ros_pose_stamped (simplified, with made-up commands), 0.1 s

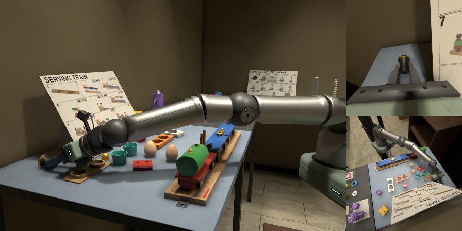R 962 -35 22, 83 -33 -45, -43 -89 -13, 25. Camera 742 759 318, -16 -97 -20, -99 16 1
pose: {position: {x: 0.9622, y: -0.0346, z: 0.0216}, orientation: {x: 0.822, y: -0.221, z: 0.522, w: 0.062}}
gripper: {position: 0.0245}

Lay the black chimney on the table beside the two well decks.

pose: {position: {x: 0.9622, y: -0.0346, z: 0.0281}, orientation: {x: 0.822, y: -0.221, z: 0.521, w: 0.062}}
gripper: {position: 0.0198}
